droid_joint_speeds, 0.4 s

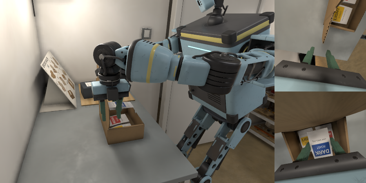R joints 95 22 -78 94 63 -94 73, 535 -78 916, 20 -4 -98, -8 -100 2, 64. L joints 111 17 -83 58 86 -96 -53, 623 144 992, -3 1 -100, -100 7 3, 40. Torso joints 445. Base. Camera 770 657 1301, -39 -84 -38, -91 40 5

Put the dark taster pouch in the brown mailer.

[0.00, -0.12, -0.01, -0.11, -0.02, 0.00, 0.01, 0.44, 0.00, 0.00, 0.00, 0.00, 0.00, 0.00, 0.00, 0.64, 0.000, 0.000, 0.000, 0.000]
